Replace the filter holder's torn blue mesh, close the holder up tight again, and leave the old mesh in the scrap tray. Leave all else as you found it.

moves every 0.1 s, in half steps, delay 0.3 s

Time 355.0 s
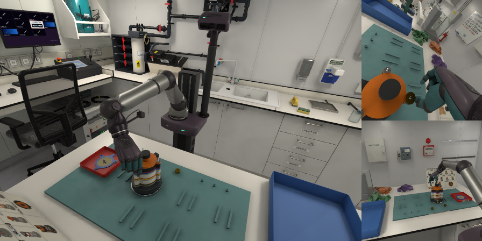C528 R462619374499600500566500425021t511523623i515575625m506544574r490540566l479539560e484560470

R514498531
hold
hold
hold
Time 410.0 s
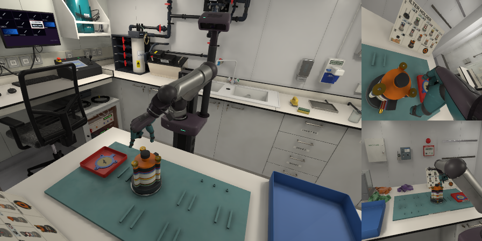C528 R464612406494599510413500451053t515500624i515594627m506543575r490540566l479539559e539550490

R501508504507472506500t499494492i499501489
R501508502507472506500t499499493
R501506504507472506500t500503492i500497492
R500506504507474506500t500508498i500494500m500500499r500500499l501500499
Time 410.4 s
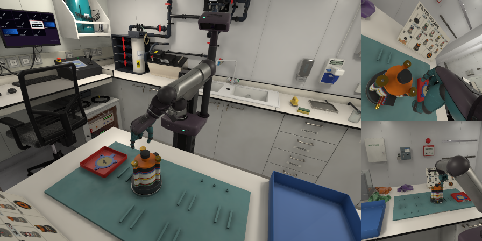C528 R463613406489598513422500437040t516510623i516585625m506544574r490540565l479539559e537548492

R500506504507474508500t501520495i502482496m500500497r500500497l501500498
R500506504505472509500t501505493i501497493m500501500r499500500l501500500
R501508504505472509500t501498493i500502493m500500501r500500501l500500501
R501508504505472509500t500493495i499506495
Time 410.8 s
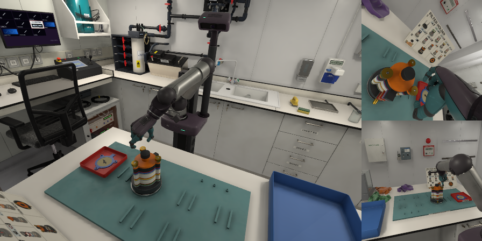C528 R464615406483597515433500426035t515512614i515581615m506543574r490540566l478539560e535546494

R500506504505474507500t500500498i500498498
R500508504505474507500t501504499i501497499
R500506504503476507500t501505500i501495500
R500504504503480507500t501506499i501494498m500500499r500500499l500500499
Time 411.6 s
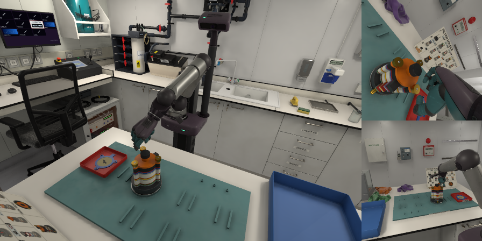C528 R463617407470594514457500410020t517522606i517572607m506543574r490540566l479539560e530541499

hold
hold
Rt500499500
hold
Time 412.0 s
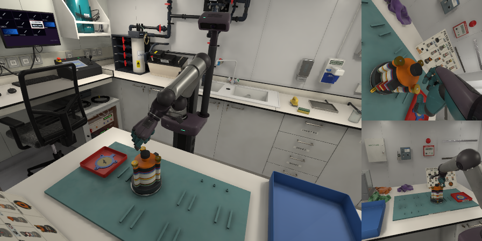C528 R463618407469594514460500409018t517524606i517570607m506543574r490540566l479539559e530541499

hold
R500510504
R500520504
R498530505
R498530505
R498522505
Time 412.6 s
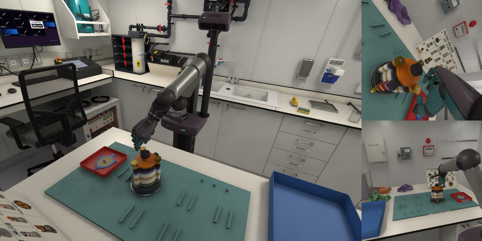C528 R463618407469594514460500408020t517522607i517571607m506543575r490540566l479539559e530541499

hold
hold
Rt500506500i500494501
R499500503t501512500i501488501
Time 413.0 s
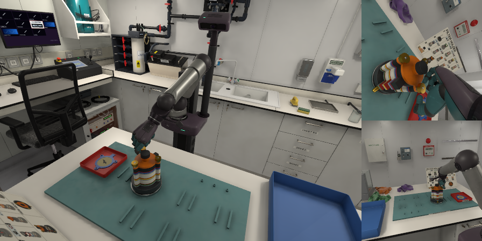C528 R463623407469594514460500408020t517522607i517571607m506543575r490540566l479539559e530542498

Ri501489500
Rt500508499i500500499
Rt500505496i502490494m500500498r500500498l500500499
Rt502515491i504480487m500500497r500500497l500500497
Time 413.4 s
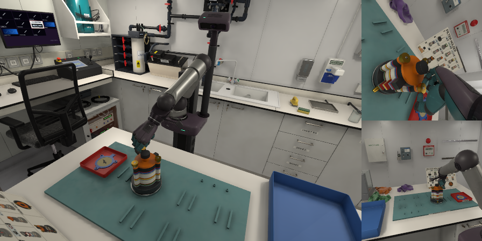C528 R463623407469594514460500408010t517529607i517565609m506543575r490540566l479539559e530542498

R499500503500502500500t503522486i506473481m500500497
R501498504500514500500i505475483m500500497r500500497
R503498503500530500500t503525486i504473483m500500497r500500497l501501498
R501498504500542500500m500500497l501501498
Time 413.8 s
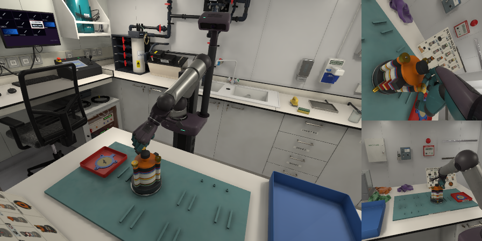C528 R463623407469594514460500409009t517530606i519564608m506543572r490540564l479539558e530542497

R501498502500548500500i506473482m500500497r500500497l500501498
R501498502500550500500m500500497r500500497l500500498e555560454
R501498502498550501500
R501498502499550503500m500500497r500501497l500501498
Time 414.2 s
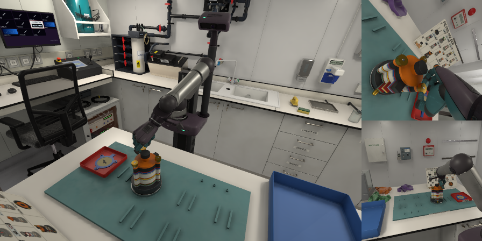C528 R464623407472594519445501416009t516531606i518565608m506544569r490540561l479540555e535546494

R499498503501550502500
R499498503500550500500
R499498503500550500500t505524485m500501498r500501499l500501499
R499498503500550500500
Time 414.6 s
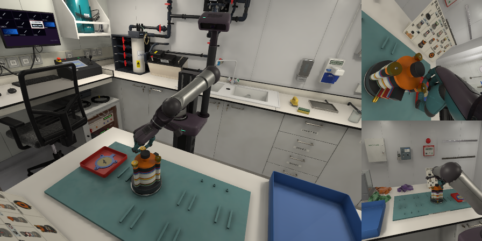C528 R464623407478594526424500435009t516531606i517565608m506544565r490540558l479541553e543555487

R499498503500550500500
R499498503500550500500r499501499
R499498503501550502500
R498498501501550502500
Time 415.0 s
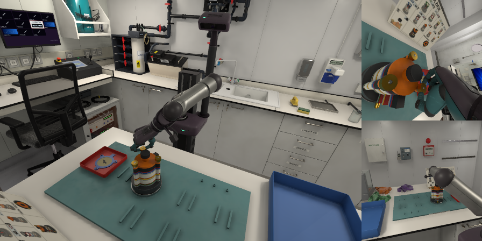C528 R464623408486594531409500459009t517530606i517564608m506545563r490542557l478542551e545563480

R498498501500550500500
R498498501500550500500
R499498503500550500500
R499498503500550500500
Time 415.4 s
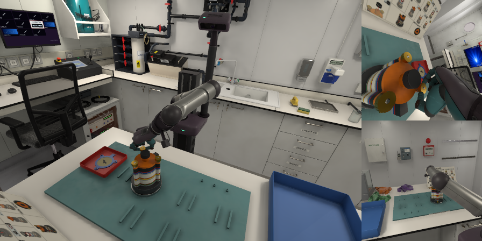C528 R465623408495594534401500486009t517530606i517564608m506545563r490542556l478542551e543569472

R497498503500550500500
R497498503500552500500
R497498503500548500500
R497498503500534500500
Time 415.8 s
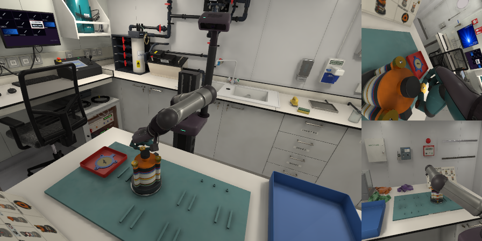C528 R465623408505594534401500515009t517530606i517564608m506545563r490542556l478542551e537575466

R497498503500520500500
hold
hold
hold
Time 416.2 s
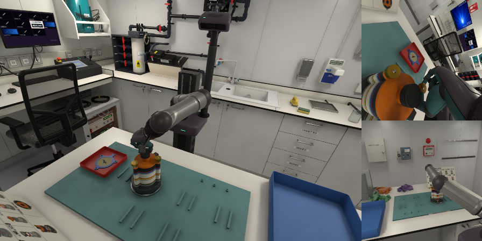C528 R466623408513594532408500538009t517530606i517564608m506545563r490542556l478542551e530579460

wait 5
Rt504519491i505478488r500501500
Rt501507497i501492497r500501500
Rt500499500i500501500r500499500
Rt500497501i500503500r500499500
Rt499495500i499505500
Rt499492501i499507499m500499505r500500503l500498503
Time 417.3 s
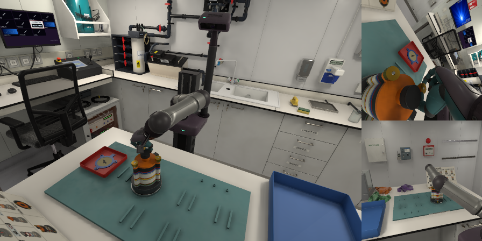C528 R466623408514594531408500540009t517530607i517564609m506545563r490543556l478542551e529579460

Rt500492501m500500506r500499504l500499503
Rt501497499i500503499m500500506r500499507l500499504
Rt501501499m500500506
Ri500499500m500499505r500500504l501498504
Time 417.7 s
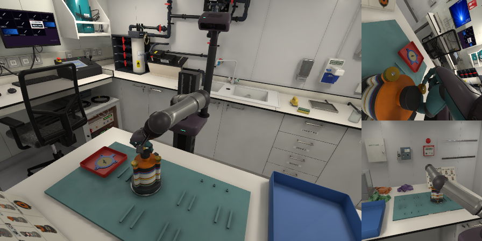C528 R465623408514594531408500540018t516524607i517569608m506544564r490542557l478542552e529579460

R499498503r500500502
Rm500500502r500500502l501499503
hold
hold
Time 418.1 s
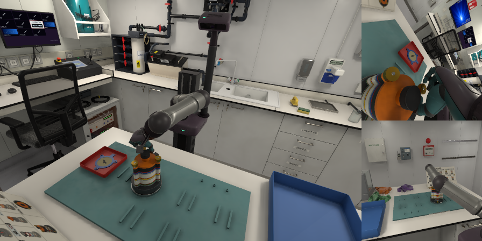C528 R465623408514594531408500540021t517522607i517572608m506544572r490541564l478540556e529579460

R499498503500496500500
R499498503500480500500e522500509
R501498502500460500500
R501498502500434500500
R501498502498412501500
R499498503498400501500
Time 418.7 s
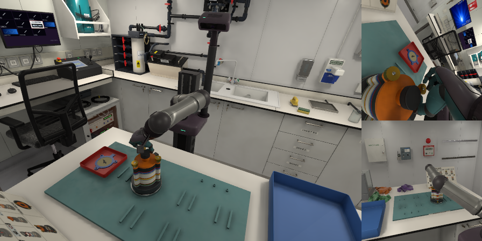C528 R465623407513594532407500537020t517522607i517571608m506544574r490541566l479539559e530579460

R499498503498394501500
R499500503501392502500
R500500504499392503500
R500500504499392503500
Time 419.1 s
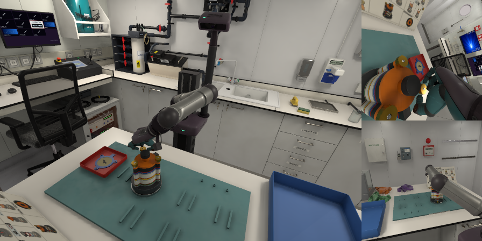C528 R465623407499594534400501495020t517522607i517571608m506544574r490541566l479539559e540572469

R500500506498394501500i500499500
R500500504498406501500
R500498504498422501500
R500498504498450501500
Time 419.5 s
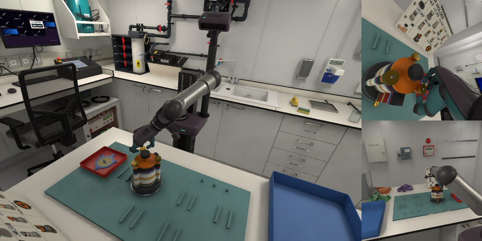C528 R464623407480594528421501439020t517522607i517571608m506544574r490541566l479539559e543557484

hold
hold
hold
hold
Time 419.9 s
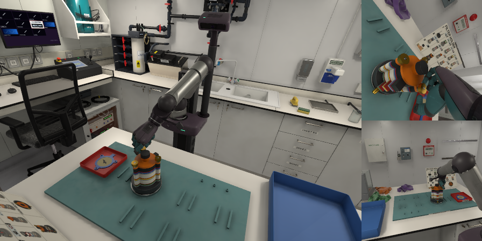C528 R463623407469594515456500410020t517522607i517570608m506544574r490541566l479539559e531543496

R497498503
Rt500512499i501488500
hold
Rt501510500i501493500
